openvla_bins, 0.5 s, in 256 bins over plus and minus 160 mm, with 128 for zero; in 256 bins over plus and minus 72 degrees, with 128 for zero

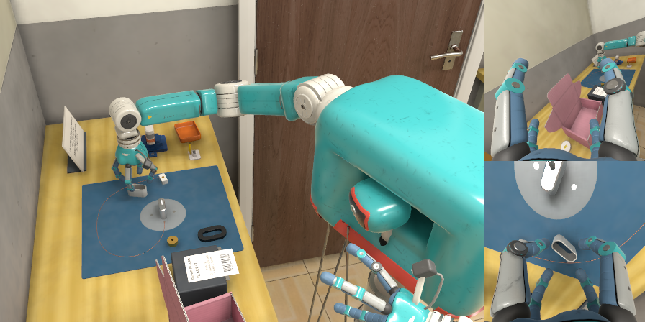R -294 50 1440, 0 78 63, -99 -7 9, 59, tips 0 -38 123, 36 0 122, 0 35 123, -35 0 123. L 134 192 744, -86 -27 44, 44 -82 36, 126, tips 0 73 123, 73 0 123, 0 -73 123, -73 0 123. Base. Camera 996, 0 -78 -62

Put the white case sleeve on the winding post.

127 145 143 128 128 129 133 128 126 128 133 128 129 128 133 129 123 128 129 128 128 128 128 128 128 255 128 128 128 128 128 128 128 128 128 128 128 128 128 128 128
